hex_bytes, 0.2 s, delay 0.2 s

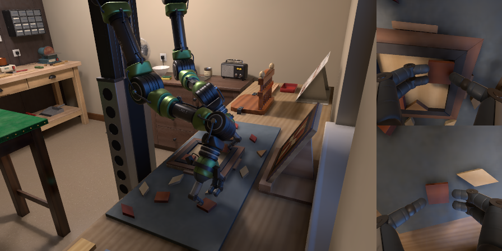R 34 545 677, 0 100 0, 67 0 74, 44, tips 0 -31 130, 12 30 131, -12 30 130. L 122 534 992, 0 100 1, 88 0 -47, 34, tips 0 26 128, 12 -25 131, -12 -25 131. Base. Camera 581, -2 39 92, 100 5 0

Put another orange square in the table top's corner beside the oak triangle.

8098088488067EE7E5A5E800800800800800800800800800811814837800800800D9D800800800800800800800800800800800800
